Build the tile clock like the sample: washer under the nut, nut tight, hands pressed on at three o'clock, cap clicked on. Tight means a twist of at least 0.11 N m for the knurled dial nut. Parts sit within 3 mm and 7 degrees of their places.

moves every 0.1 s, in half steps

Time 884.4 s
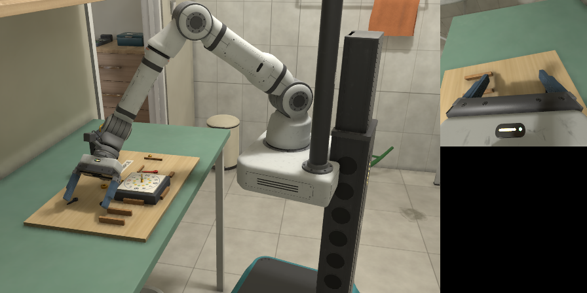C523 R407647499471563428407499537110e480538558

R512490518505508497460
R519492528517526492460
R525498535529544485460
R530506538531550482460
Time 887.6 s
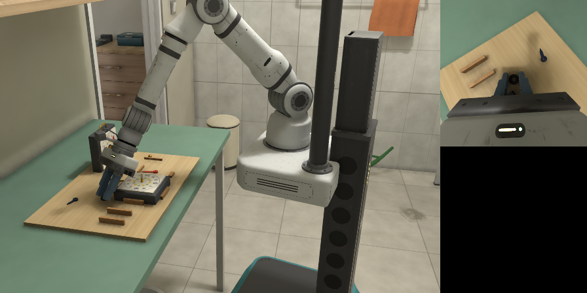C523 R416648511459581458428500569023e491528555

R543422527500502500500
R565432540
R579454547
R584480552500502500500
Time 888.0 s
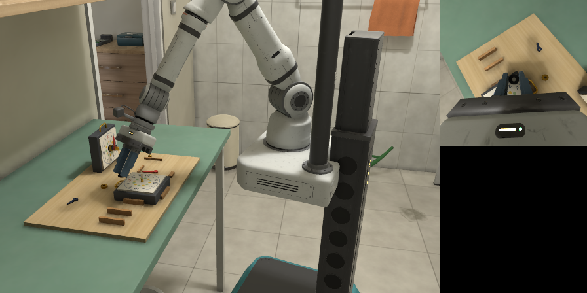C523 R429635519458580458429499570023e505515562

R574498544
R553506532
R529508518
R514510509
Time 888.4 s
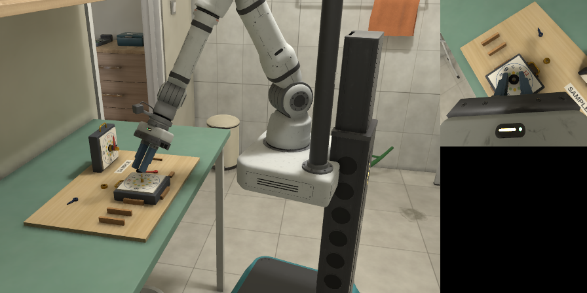C523 R439636525457580458429499571023e511511566

hold
R502504501
R500502500
hold
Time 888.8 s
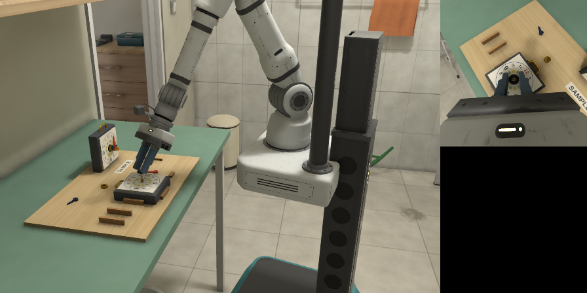C523 R439637526458580458429499571023e511511565

hold
R500502500
R500506498
R500508498
R500510498
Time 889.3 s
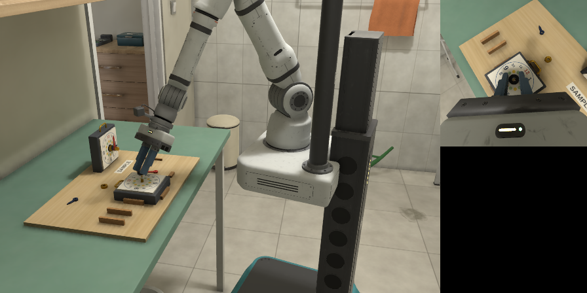C523 R439638525458580458429499571023e510512565

R500510500
R500510500
R500510500
R500512500
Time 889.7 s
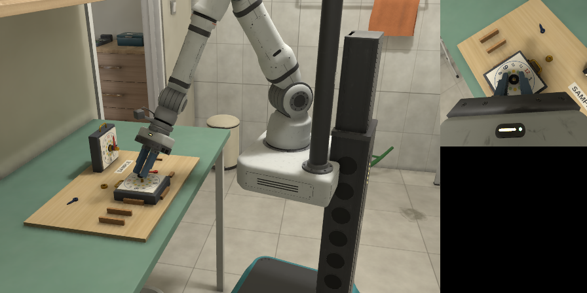C523 R439640525458580458429499571023e508513564

R500512500
R500510500
R502510500
R502510500
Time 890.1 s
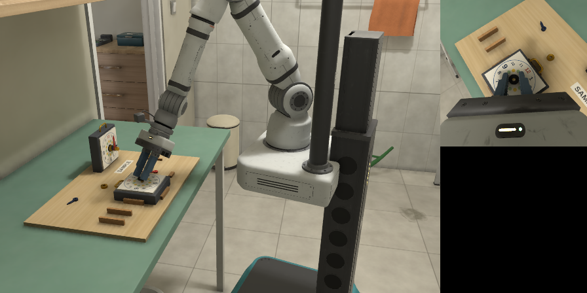C523 R439642525458580458429499571023e506514564

R500498500
hold
hold
hold
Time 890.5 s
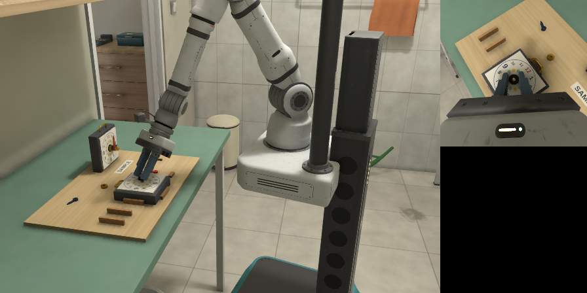C523 R439642525458580458429499571023e507514564

hold
hold
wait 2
R502498501
R502500501
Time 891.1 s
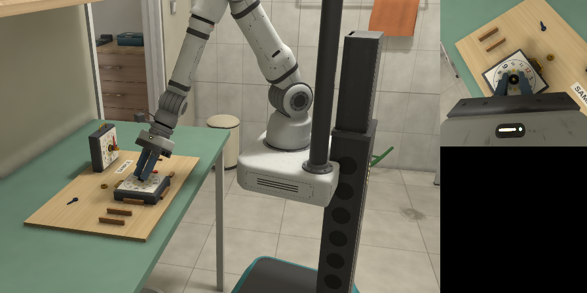C523 R439642525458580458429499571023e507514564

R500504500
R500506500
R500506500
hold
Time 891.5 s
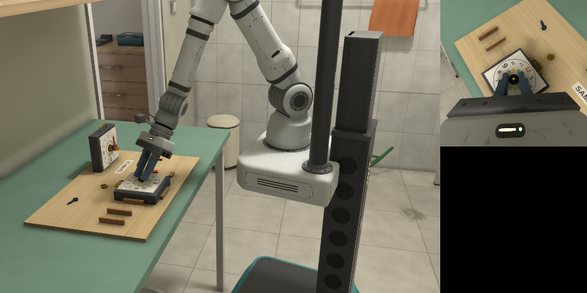C523 R439643525458580458429499571023e506514564

hold
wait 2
R500498500
hold
R498500499
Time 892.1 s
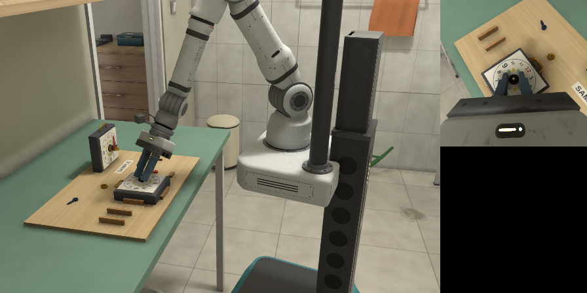C523 R439643525458580458429499571023e506514564

hold
R500502500
hold
hold
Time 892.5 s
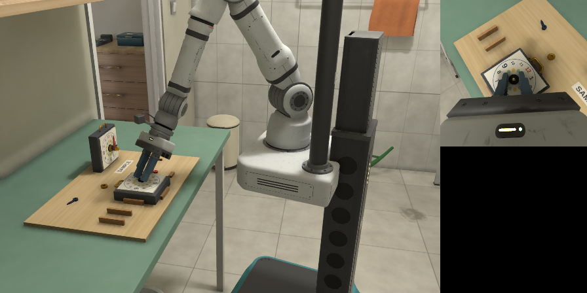C523 R439643525458580458429499571023e506515564

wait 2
R500502500
hold
R500502500
R500502500
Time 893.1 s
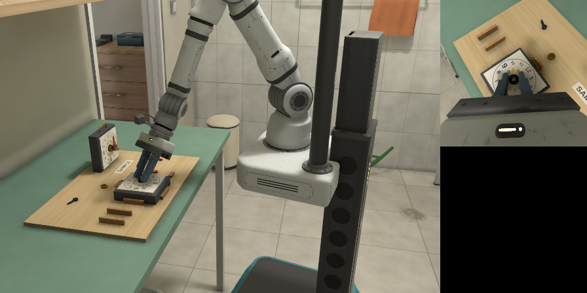C523 R439644525458580458429499571023e505515563

hold
R500502500
R500504500
hold
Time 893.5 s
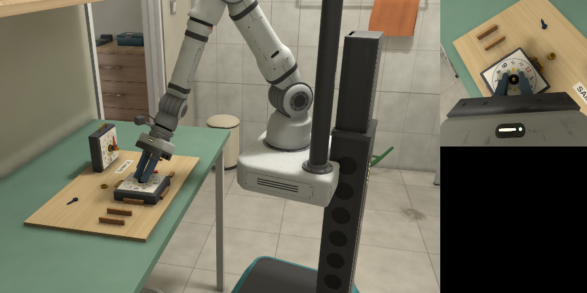C523 R439645525458580458429499571023e505515563

R500502500
R500502500
hold
R500504500
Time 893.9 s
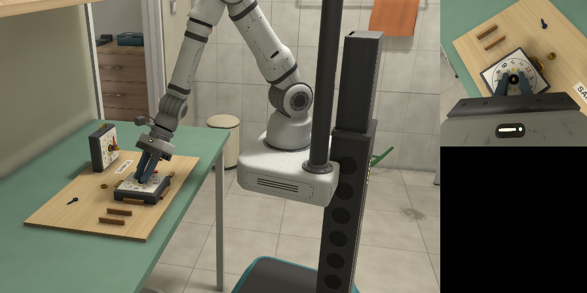C523 R439645525457580458429499571023e504515563

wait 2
R500502500
R500502498
R498502500
R499502502
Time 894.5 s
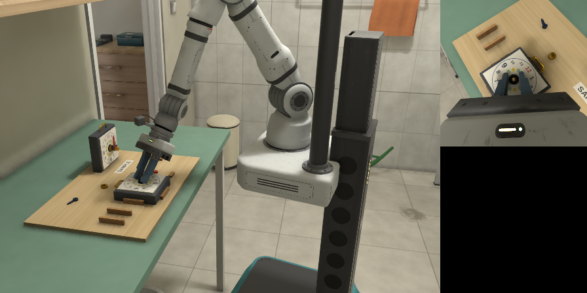C523 R439645525458580458429499571023e504515563

R500502502
R502502501
hold
R501502498
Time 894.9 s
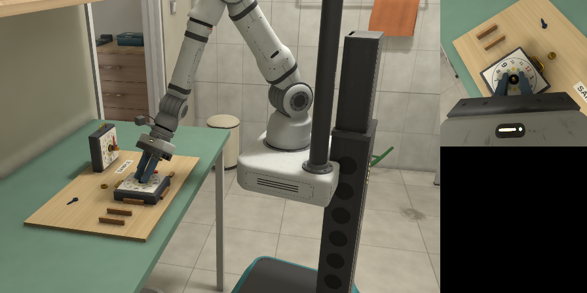C523 R439645526457580458429499571023e505515563

hold
R501502496
R497502497
hold
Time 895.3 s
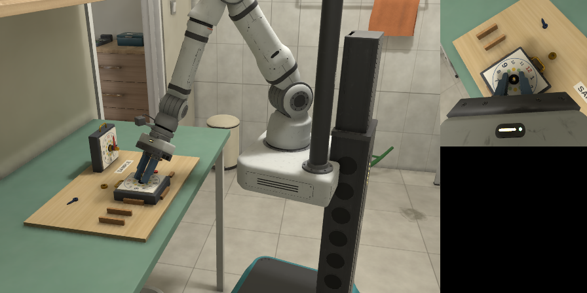C523 R439645525458580458429499571023e505515563

R495502497
R495502497
R494502499
R492502500
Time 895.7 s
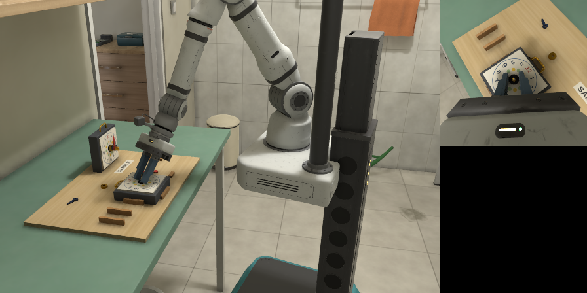C523 R439645525458581458429500571023e504515563

R494502501
hold
R497502503
R499502502
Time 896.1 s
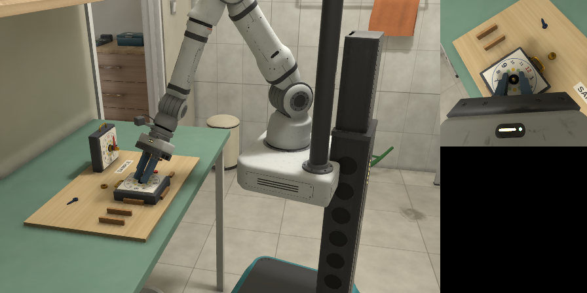C523 R439645525458580458429500571023e504515563

R500502500
R502502500
R504502499502498500500
hold
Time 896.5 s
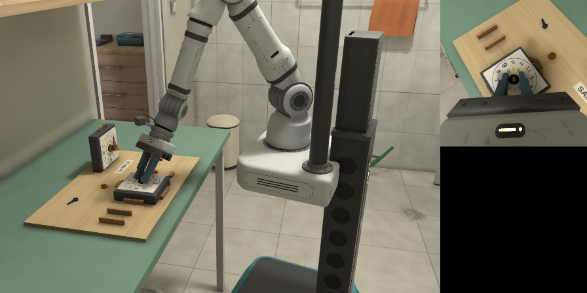C523 R439645525458581458429499570023e505515563

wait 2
R500502500
R500502502
R503502503
R503502505
R505502505
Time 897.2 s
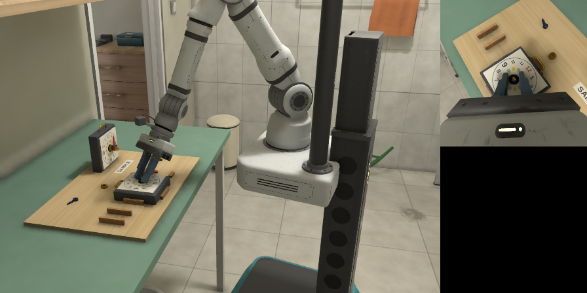C523 R439645526458580458429499570023e505515563

R507504502
R509504502
R506504501500500498500
R504504499
